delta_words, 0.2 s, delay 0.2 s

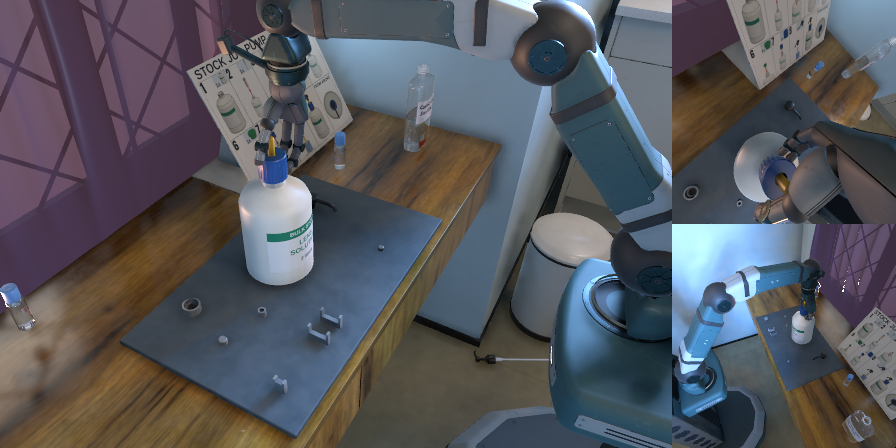R -100 485 769, -28 80 -53, 37 60 71, 67, tips 15 6 125, 24 88 126, 7 88 126. Base. Camera 721, 0 63 78, 100 0 0

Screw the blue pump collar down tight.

R left 3 ccw 50 open 1t500500500i500500500m500500500 B500500500
